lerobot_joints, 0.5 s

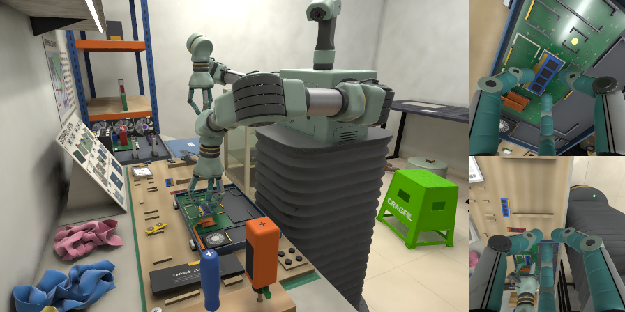R joints 106 62 -75 127 -118 138 47, 349 -290 274, 0 0 -100, -87 50 0, 14, tips 0 -15 147, 13 8 147, -13 7 146. L joints 98 13 -113 109 -118 81 -46, 436 11 52, 9 0 -100, -50 -87 -4, 37, tips 0 26 147, 24 -13 146, -22 -13 147. Torso joints 329. Base. Camera 657 737 467, -37 -87 -33, -92 40 0
{"right_j1.pos": 105.6, "right_j2.pos": 61.6, "right_j3.pos": -74.5, "right_j4.pos": 126.9, "right_j5.pos": -118.3, "right_j6.pos": 138.1, "right_j7.pos": 47.3, "right_grip.pos": 10, "right_thumb_x.pos": 0.0, "right_thumb_y.pos": -15.2, "right_thumb_z.pos": 146.5, "right_index_x.pos": 13.1, "right_index_y.pos": 7.8, "right_index_z.pos": 146.8, "right_middle_x.pos": -12.8, "right_middle_y.pos": 7.1, "right_middle_z.pos": 146.4, "left_j1.pos": 98.2, "left_j2.pos": 13.0, "left_j3.pos": -112.6, "left_j4.pos": 109.2, "left_j5.pos": -117.9, "left_j6.pos": 80.9, "left_j7.pos": -46.3, "left_grip.pos": 26, "left_thumb_x.pos": 0.0, "left_thumb_y.pos": 26.3, "left_thumb_z.pos": 146.5, "left_index_x.pos": 23.7, "left_index_y.pos": -13.5, "left_index_z.pos": 146.2, "left_middle_x.pos": -22.4, "left_middle_y.pos": -13.2, "left_middle_z.pos": 146.8, "t1.pos": 329.2, "forward.pos": 0.0, "left.pos": 0.0, "turn_left.pos": 0.0}

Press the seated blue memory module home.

{"right_j1.pos": 105.6, "right_j2.pos": 61.6, "right_j3.pos": -74.5, "right_j4.pos": 126.9, "right_j5.pos": -118.3, "right_j6.pos": 138.1, "right_j7.pos": 47.3, "right_grip.pos": 10, "right_thumb_x.pos": 0.0, "right_thumb_y.pos": -14.9, "right_thumb_z.pos": 147.0, "right_index_x.pos": 13.5, "right_index_y.pos": 7.2, "right_index_z.pos": 146.6, "right_middle_x.pos": -12.9, "right_middle_y.pos": 7.0, "right_middle_z.pos": 147.0, "left_j1.pos": 97.7, "left_j2.pos": 13.4, "left_j3.pos": -112.2, "left_j4.pos": 106.0, "left_j5.pos": -114.8, "left_j6.pos": 80.7, "left_j7.pos": -50.7, "left_grip.pos": 6, "left_thumb_x.pos": 0.0, "left_thumb_y.pos": 11.1, "left_thumb_z.pos": 146.6, "left_index_x.pos": 10.6, "left_index_y.pos": -6.5, "left_index_z.pos": 146.5, "left_middle_x.pos": -10.6, "left_middle_y.pos": -6.1, "left_middle_z.pos": 147.0, "t1.pos": 329.2, "forward.pos": 0.0, "left.pos": 0.0, "turn_left.pos": 0.0}
